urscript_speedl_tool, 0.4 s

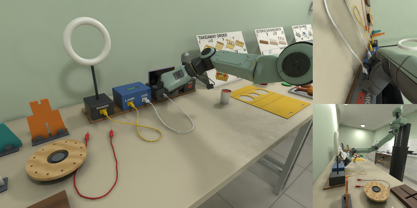R 25 344 765, -42 75 50, -82 -8 -57, 1, tips 23 41 128, 25 68 130, 8 54 76, -14 52 67. Camera 378, 0 45 89, 100 1 0

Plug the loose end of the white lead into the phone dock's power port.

speedl(in_tool([0.007, -0.001, -0.005, 0.01, -0.01, -0.01]), a=5)
rq_move(255)
set_thumb([0.000, 0.000, 0.000])
set_index([0.000, 0.000, 0.000])
set_middle([0.000, 0.000, 0.000])
set_ring([0.000, 0.000, 0.000])
